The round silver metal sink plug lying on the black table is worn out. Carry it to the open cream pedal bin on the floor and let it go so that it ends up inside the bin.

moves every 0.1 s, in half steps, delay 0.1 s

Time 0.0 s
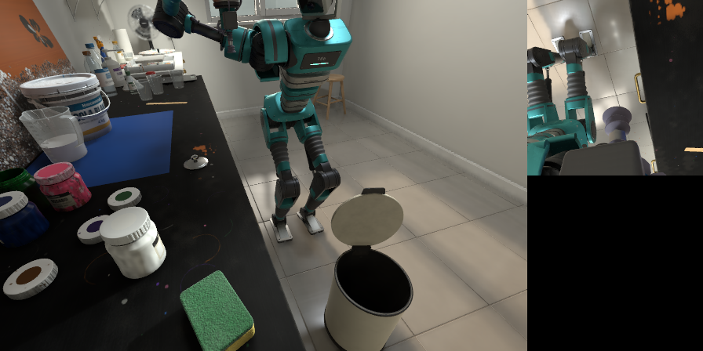C534 R479517426500600500404500471040e429496470

hold
R499500498500502500500
R494504492499506498500
R488510481499514494500
R480518470500524491500e491526491
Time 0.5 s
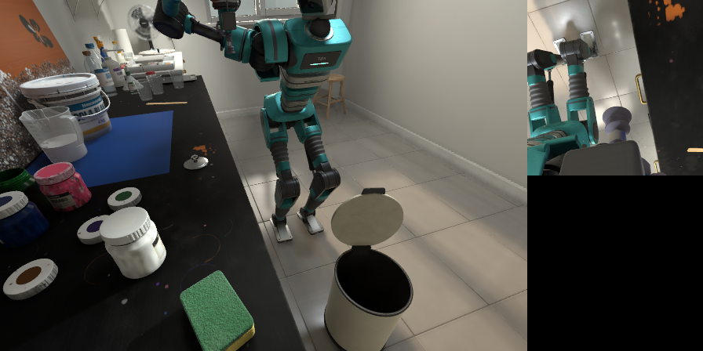C534 R478518425501600500403501475040e429496469

R473528460502534490500e489538483
R468538449502542490500e488544481
R466550441503546492500e490544476
R466560436505548493500e492548470
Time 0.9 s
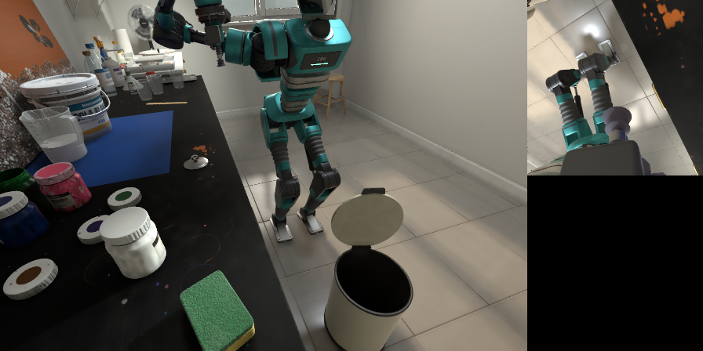C534 R472525415509600499400509503040e427504466

R467570434508552494500e496550464
R471578436511552499500e498550461
R474582439512550505500e505540455
R480582441512546510500e506534454
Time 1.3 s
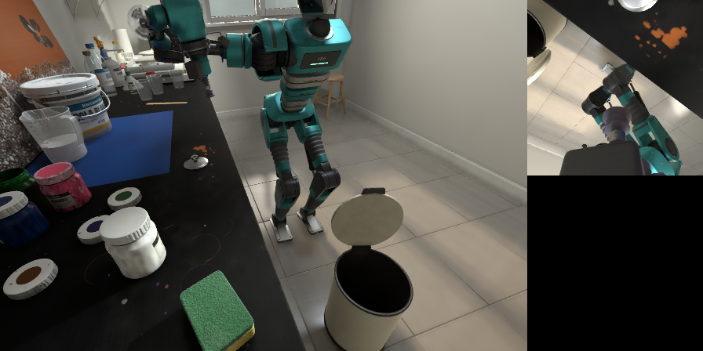C534 R465541401512599503409510541040e426515459

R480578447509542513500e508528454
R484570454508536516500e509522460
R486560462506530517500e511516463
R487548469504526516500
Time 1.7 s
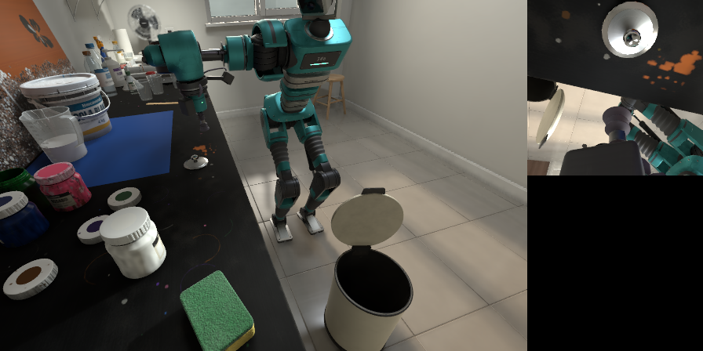C534 R461558389503600508426497567040e428521449

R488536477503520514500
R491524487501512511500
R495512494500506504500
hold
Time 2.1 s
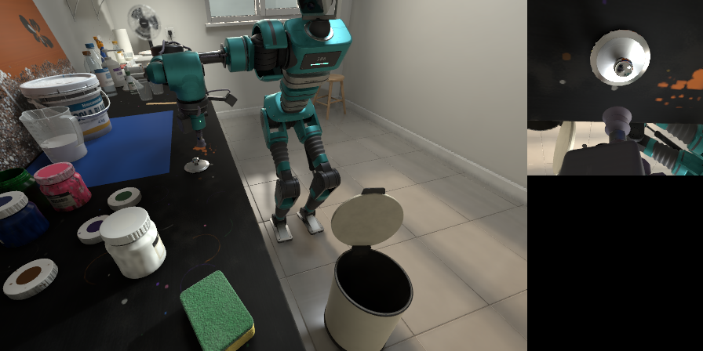C534 R458565385495599510436489576040e430524443

hold
R502506481
R503514461
R505522451501500502500
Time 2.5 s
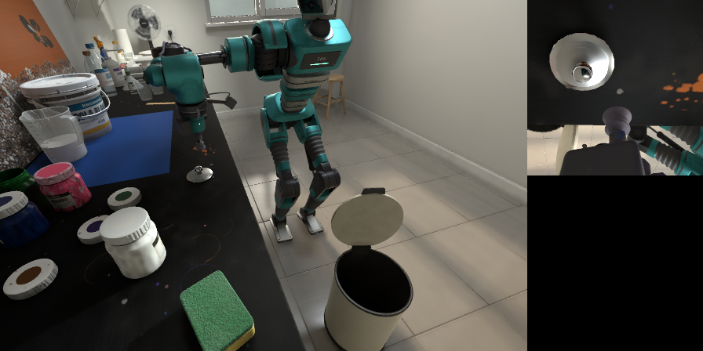C534 R458566383496599510436489576040e431524442

R504530449499500503460
R502538459
R499540476
R497538490
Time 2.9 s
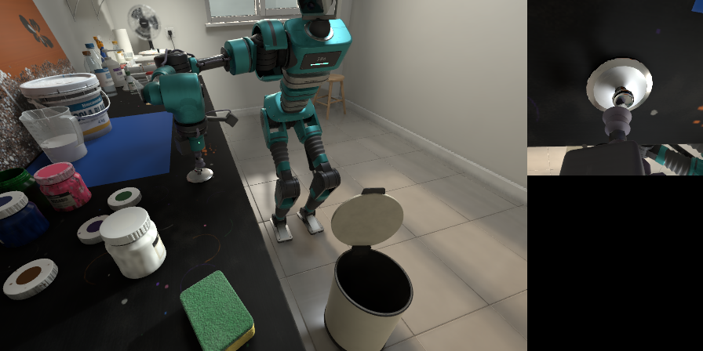C534 R459574372494599510437488576000e435528433

R497534499
R497526504
R496522506
R496520506
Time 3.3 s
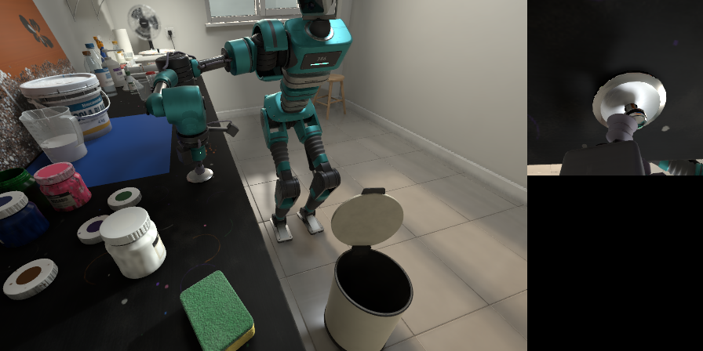C534 R459578371495599509437489577000e436530432

hold
hold
R496504506
R499486507
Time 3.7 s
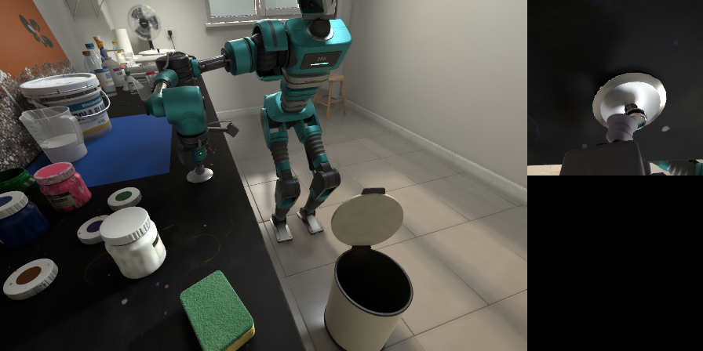C534 R459578371494599510437489576000e436530432

R507464505
R517448503
R526448503
R529460504
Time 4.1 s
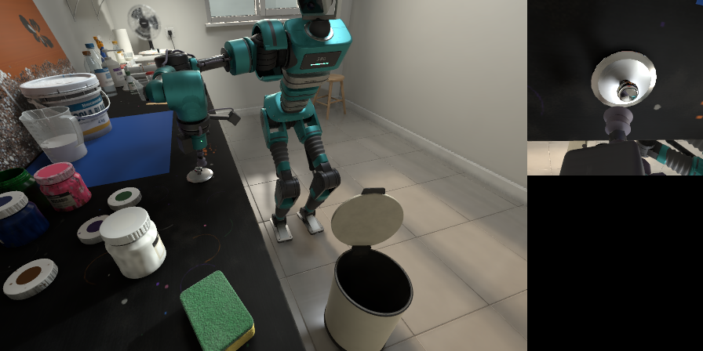C534 R461570372494599510437489576000e436528432

R519478502
hold
hold
hold
R490514489500500500540
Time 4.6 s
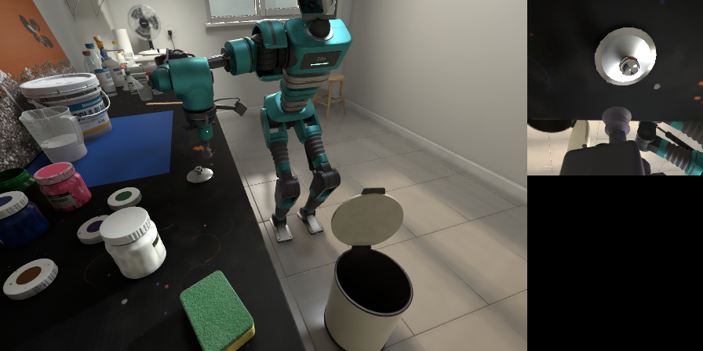C534 R465566373494599510437489576000e437528431

R480530478
R480542478
R482546487500500500483
R487540497
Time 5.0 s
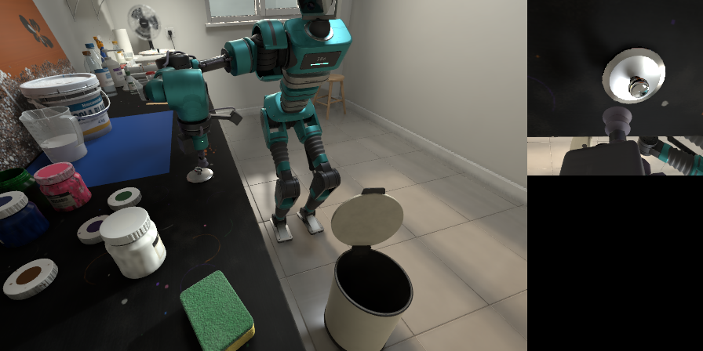C534 R462572369494599510436489576040e438529429

R493534504
R496526504
R497520504
R499510503
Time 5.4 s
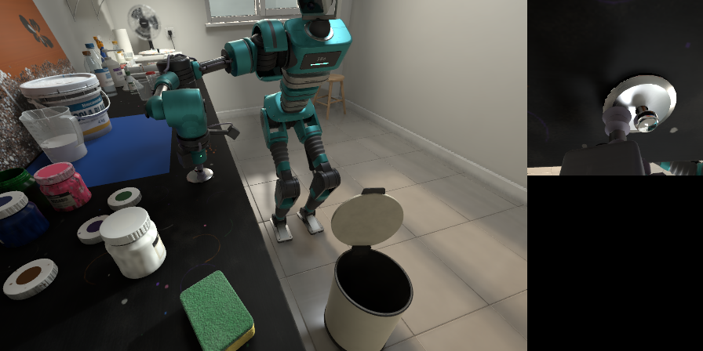C534 R460579369494599510437489576000e438531430

hold
hold
R501488502
R503470501
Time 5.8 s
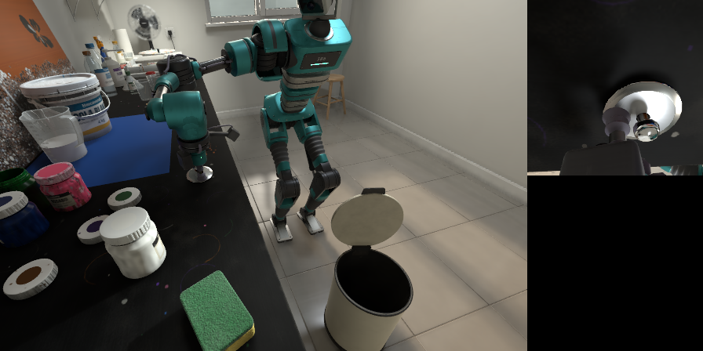C534 R460580369495599510437489577000e437531430

R512452501
R519444502
R526450503
R530462501
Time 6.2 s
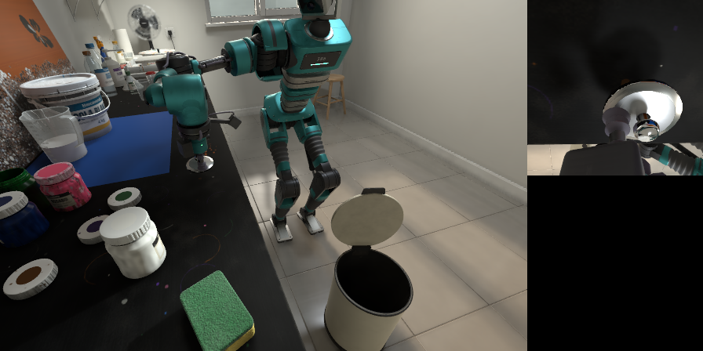C534 R462571370494599510437489576000e438529430

R518478500
hold
hold
hold
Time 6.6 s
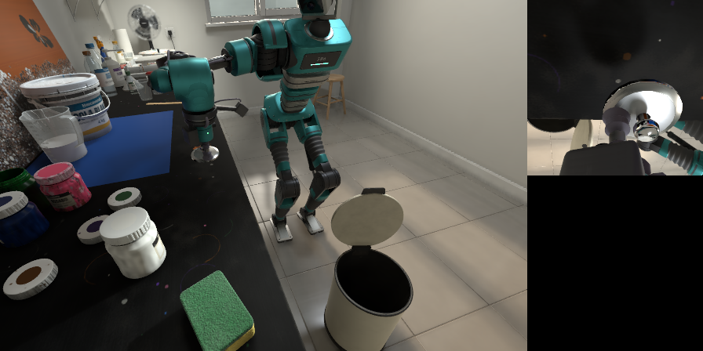C534 R466566370494599510437489576000e439529428

R530502498e508498489
R564504497499500498500e519500475
R587506495497500495500
R598510494495502489500
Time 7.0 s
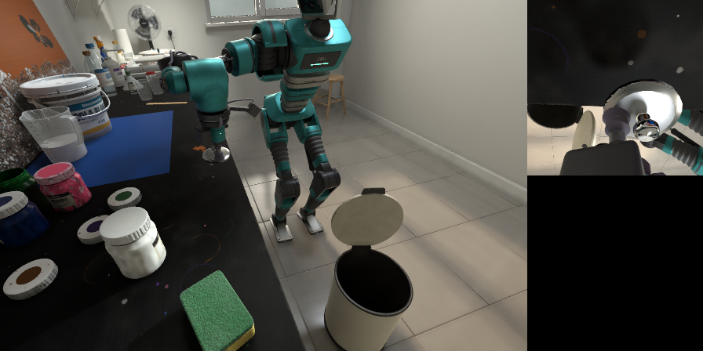C534 R475566369495599509436490577000e441529426

R603514496491502487500
R604518498491502487500
R604520498492502484500
R602524498492502484500
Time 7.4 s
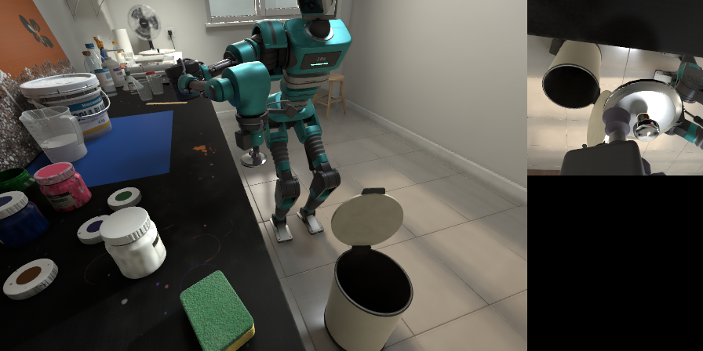C534 R498570369505600504437500578000e447532419

R599528498490504485500
R599532498490504485500
R598534496492502484500
R597536497493502486500
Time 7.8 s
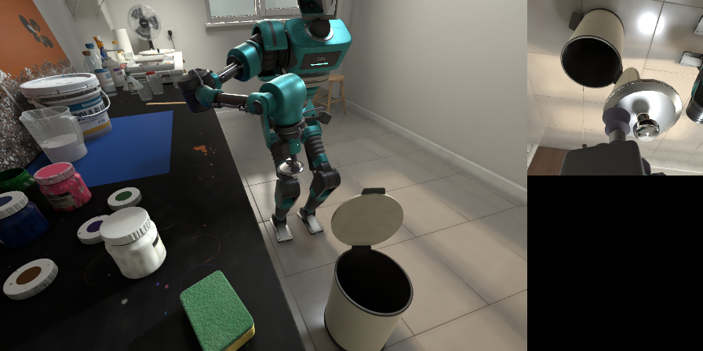C534 R521576368516599497440513579000e456538412

R597540497491502487500
R596544495490502485500e551526481
R593546494490502485500
R591550495490504485500
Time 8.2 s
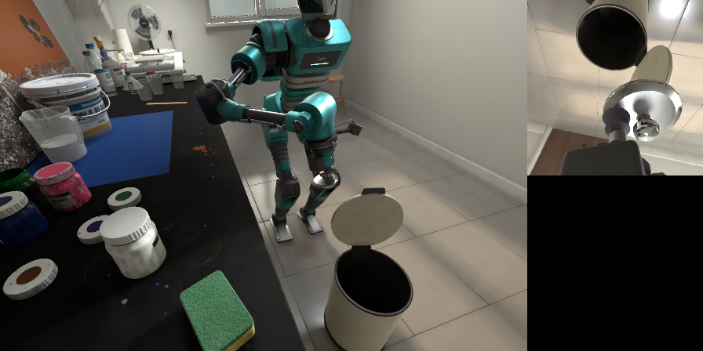C534 R540584367526596491443522579000e468544407

R589556494490504485500
R585560491490502485500
R580564489491502487500
R577568489490502485500
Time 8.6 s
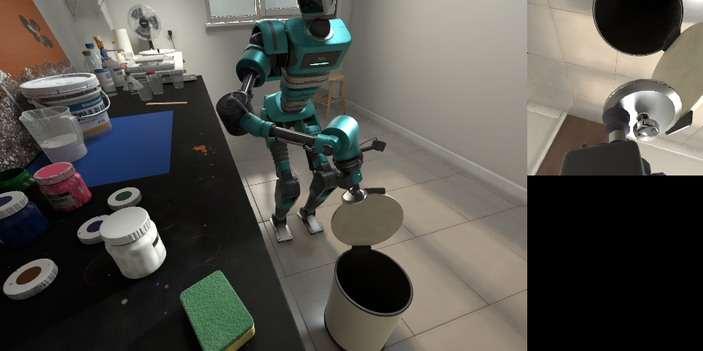C534 R562598365537591484448535578000e481552405

R572574487490504485500
R564580486488504486500
R559586484489502487500
R551588481493502490500
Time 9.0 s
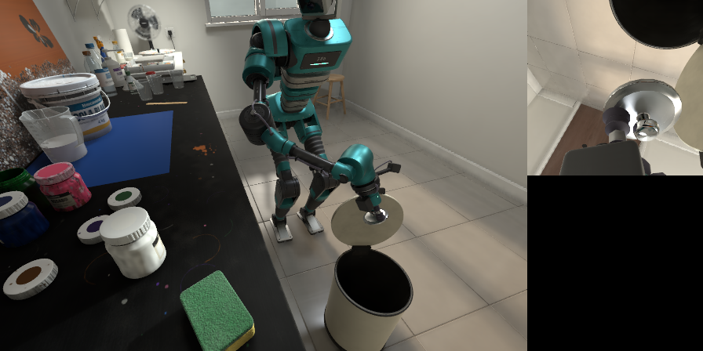C534 R578615363547585476454546576000e495562407

R539586480494502492500
R528580479495502494500
R518568482
R509552487
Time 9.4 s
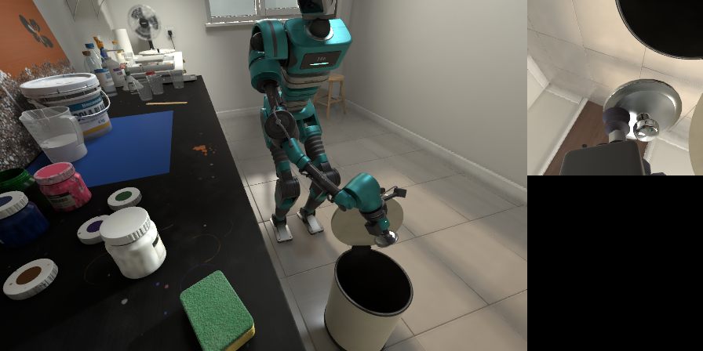C534 R587633359551582473458551575000e513569414

R501528493
R496510497
hold
hold
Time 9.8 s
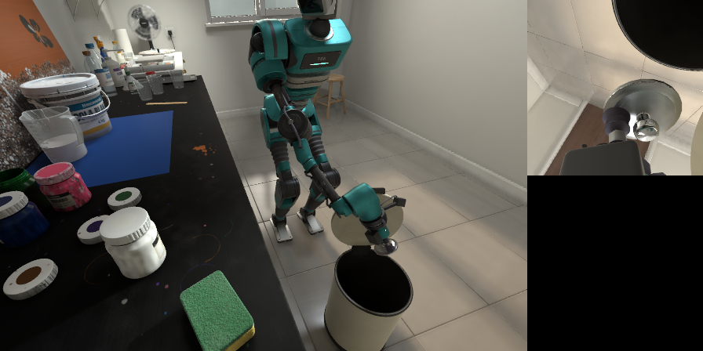C534 R587638357551581473458551575000e523569417

R500500500
R500508500e497508499
R499524503e496522496
R498538501e496534496
R499546498e504540498
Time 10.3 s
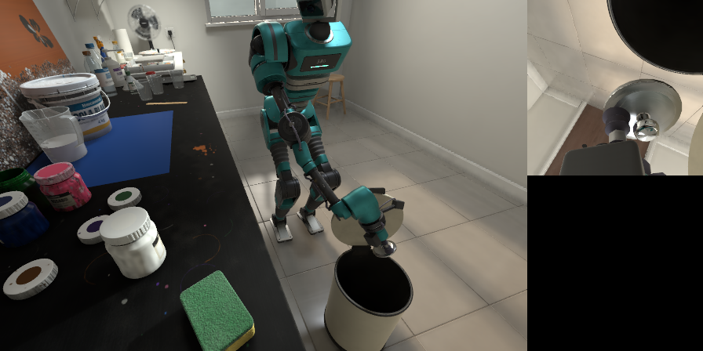C534 R587642358551582473458551575000e523572417

R500550500e508542498
R500544500e500540496
R500536500e489540492
R500532500e486540489
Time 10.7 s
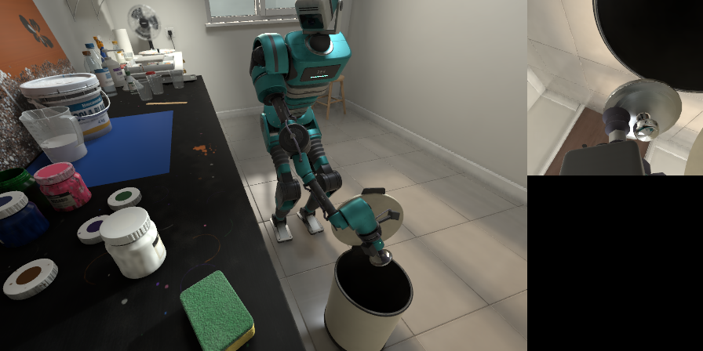C534 R587653358551582473458551575000e523581416

R500534500e490538489
R500536500e490538489
R501532497e484538486
R501534497502500499500e483542484
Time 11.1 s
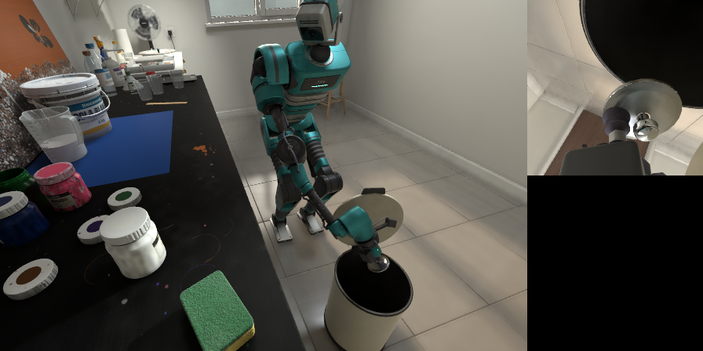C534 R587661358551582473458551575000e521589414

R500538500e483546484
R499536498e483544484
R501530497e479540481
R502520499498500501500e472532476
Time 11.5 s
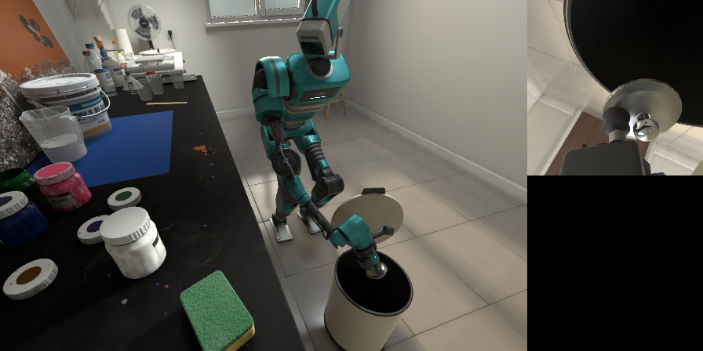C534 R587668358551582473458551575000e517599411

R500506500e480514483
R499498498
hold
hold
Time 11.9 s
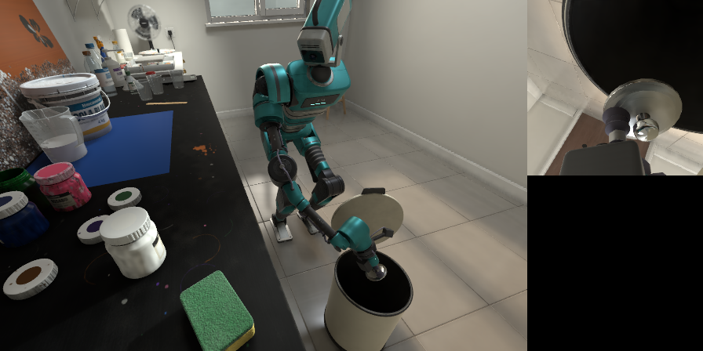C534 R587670357551582473458551575000e513603407

hold
R501500502500500500530
hold
hold
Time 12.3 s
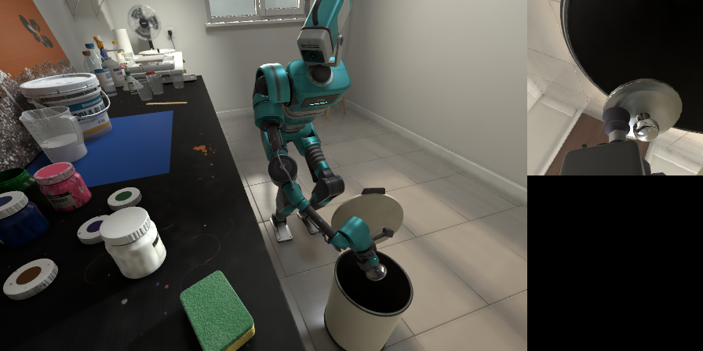C534 R587670357551582473458551575000e513603408

hold
hold
hold
R499500498
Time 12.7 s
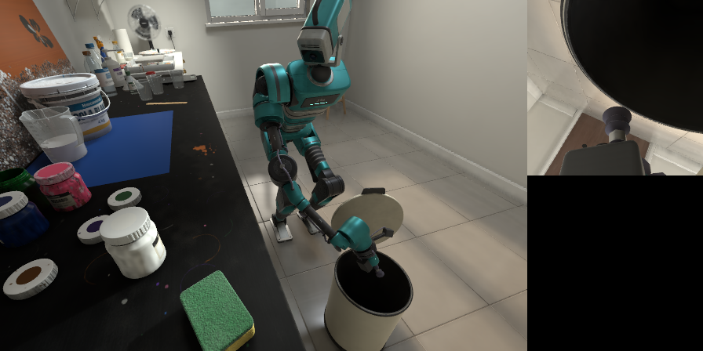C534 R587670357551582473458551575040e513603408

R501486497
R504468494
R506450490
R510438488
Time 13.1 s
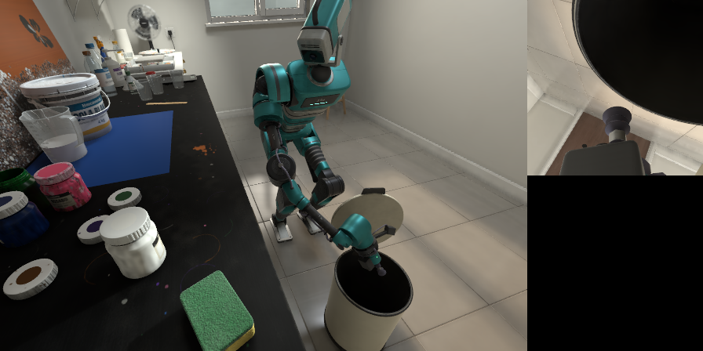C534 R588666356551582472458552575040e512601406

R507440487
R506450490
R504472494
R502492499
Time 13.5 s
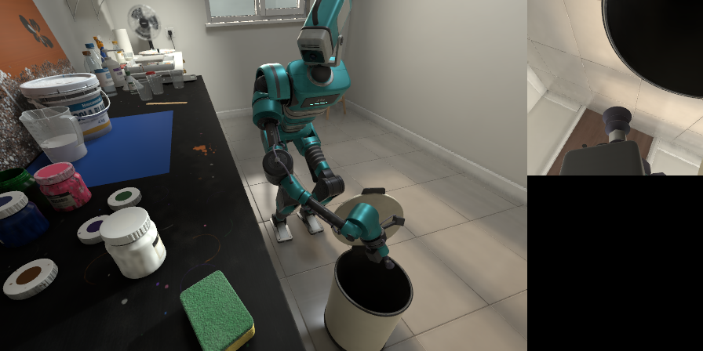C534 R589653354551582472458551575040e509595401

hold
hold
hold
hold
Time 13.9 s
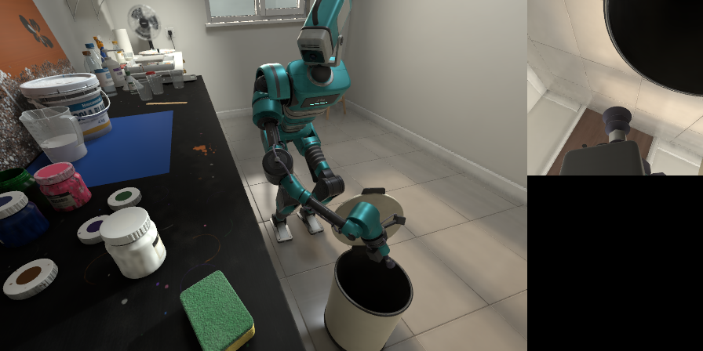C534 R589653354551582473458551575040e509594401

hold
hold
hold
hold
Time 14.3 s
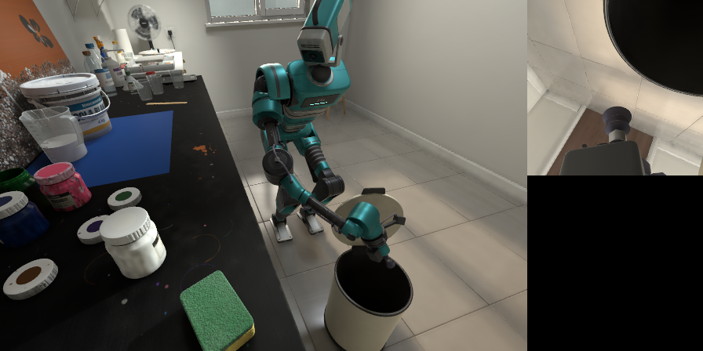C534 R589653354551582473458551575040e509594401

done
